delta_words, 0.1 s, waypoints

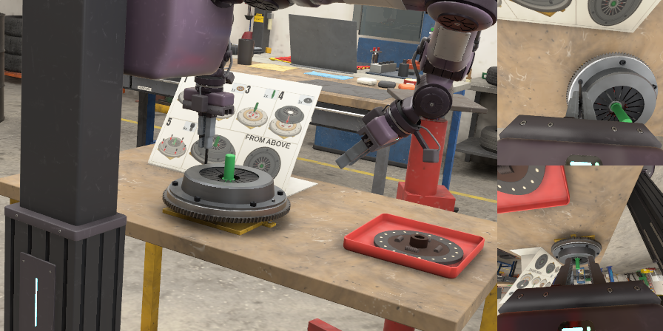R 218 309 1337, -59 71 39, -55 0 -84, 30. L -67 361 1613, 1 100 0, 85 0 -53, 5. Base. Camera 1296, 2 24 97, 100 -9 0

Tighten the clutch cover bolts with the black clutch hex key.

R right 0 tipaway 0 L right 5 up 10 tipaway 0 close 5 B500500500
